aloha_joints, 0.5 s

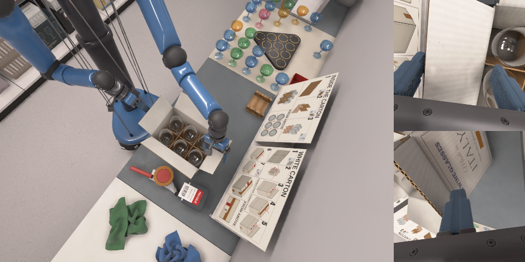R joints -33 -16 131 3 -74 -68, 396 3 277, 51 40 -76, -81 -6 -58, 0. L joints -4 45 53 7 -75 110, 762 144 271, 37 -15 -92, -90 -31 -31, 94. Torso joints 822. Base. Camera 814 -76 1105, -22 24 -94, 58 81 7
[-0.065, 0.777, 0.924, 0.126, -1.315, 1.924, 1.00, -0.574, -0.283, 2.287, 0.060, -1.298, -1.187, 0.00, 0.822, 0.000, 0.000, 0.000]

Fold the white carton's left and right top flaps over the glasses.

[-0.114, 0.568, 1.359, 0.094, -1.512, 1.992, 1.00, -0.519, -0.061, 2.190, 0.095, -1.428, -1.226, 0.00, 0.822, 0.000, 0.000, 0.000]
